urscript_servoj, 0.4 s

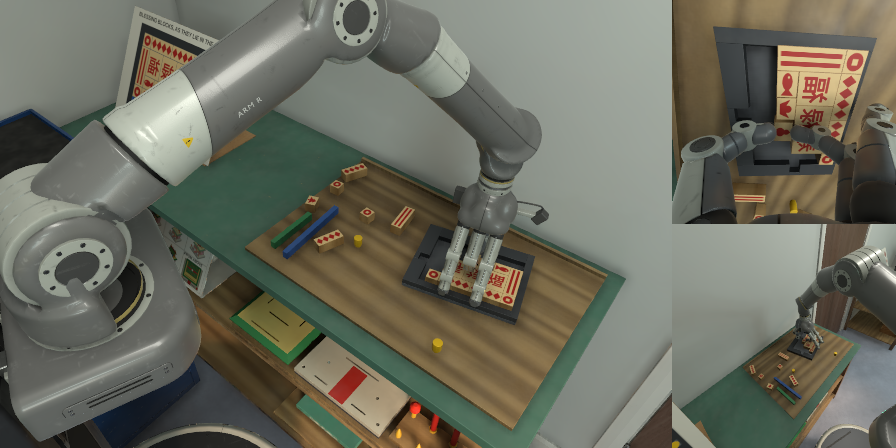R joints -9 62 -14 74 -1 56 123, 710 0 46, -5 -3 -100, -82 -56 6, 16, tips 0 -22 157, 30 111 168, 0 18 160, -30 108 169. Torso joints 839. Camera 124 -485 805, 36 64 -68, 87 -49 0
servoj([-0.1590, 1.0880, -0.2411, 1.2893, -0.0118, 0.9841, 2.1461])
rq_move(228)
set_thumb([0.000, -0.022, 0.157])
set_index([0.030, 0.111, 0.168])
set_middle([0.000, 0.018, 0.160])
set_ring([-0.030, 0.108, 0.169])
set_torso([0.839])

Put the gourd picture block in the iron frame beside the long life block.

servoj([-0.1541, 1.0903, -0.2402, 1.2927, -0.0086, 0.9747, 2.1426])
rq_move(227)
set_thumb([0.000, -0.023, 0.157])
set_index([0.030, 0.112, 0.168])
set_middle([0.000, 0.019, 0.160])
set_ring([-0.030, 0.107, 0.169])
